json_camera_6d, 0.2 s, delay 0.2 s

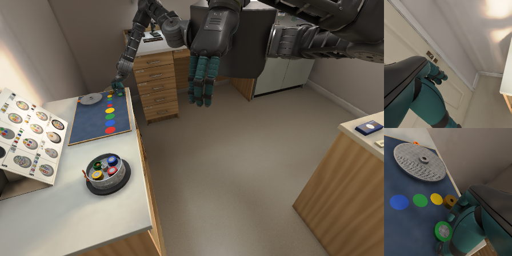R -473 -229 1264, 5 75 66, -89 -27 37, 26, tips 15 18 125, 15 75 125, 6 44 74, -10 40 66. L 29 -94 414, 4 74 67, 40 -62 67, 96, tips 15 12 123, 21 -106 124, 4 -106 125, -13 -107 122. Base. Camera 1537, -4 -74 -67
{"right": {"position": [-0.473, -0.229, 1.264], "rotation": [-0.449, 0.603, -0.659, -0.892, -0.265, 0.365], "gripper": 0.026, "thumb": [0.015, 0.018, 0.125], "index": [0.015, 0.075, 0.125], "middle": [0.006, 0.044, 0.074], "ring": [-0.010, 0.040, 0.066]}, "left": {"position": [0.029, -0.094, 0.414], "rotation": [-0.914, -0.243, 0.324, 0.403, -0.622, 0.672], "gripper": 0.096, "thumb": [0.015, 0.012, 0.123], "index": [0.021, -0.106, 0.124], "middle": [0.004, -0.106, 0.125], "ring": [-0.013, -0.107, 0.122]}, "base": [0.000, 0.000, 0.000]}

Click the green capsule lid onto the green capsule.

{"right": {"position": [-0.471, -0.227, 1.265], "rotation": [-0.449, 0.603, -0.659, -0.892, -0.266, 0.365], "gripper": 0.018, "thumb": [0.015, 0.025, 0.125], "index": [0.015, 0.069, 0.125], "middle": [0.006, 0.044, 0.074], "ring": [-0.010, 0.040, 0.066]}, "left": {"position": [0.030, -0.093, 0.414], "rotation": [-0.914, -0.242, 0.324, 0.403, -0.622, 0.672], "gripper": 0.096, "thumb": [0.015, 0.012, 0.123], "index": [0.021, -0.106, 0.124], "middle": [0.004, -0.106, 0.125], "ring": [-0.013, -0.107, 0.122]}, "base": [0.000, 0.000, 0.000]}
